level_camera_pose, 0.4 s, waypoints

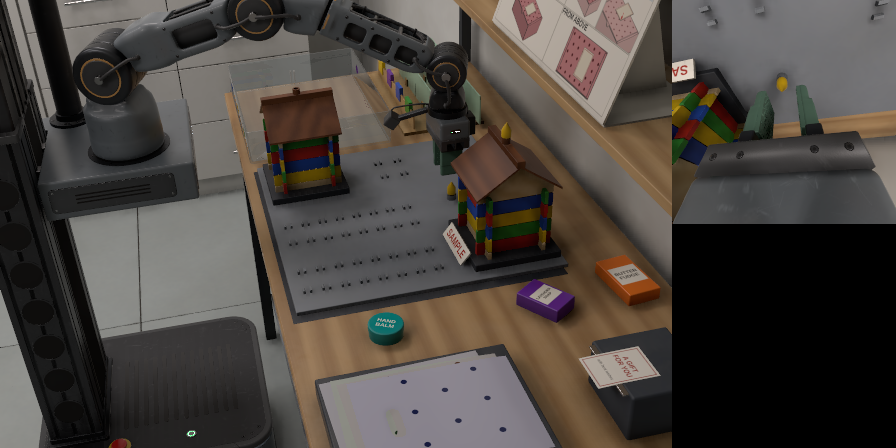R 149 806 1460, 0 100 0, -20 0 98, 31. Base. Camera 890, -4 53 84, 100 7 0
R537701615500600500480500598031 B500500500

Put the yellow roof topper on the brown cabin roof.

R539704615501600500480500598031
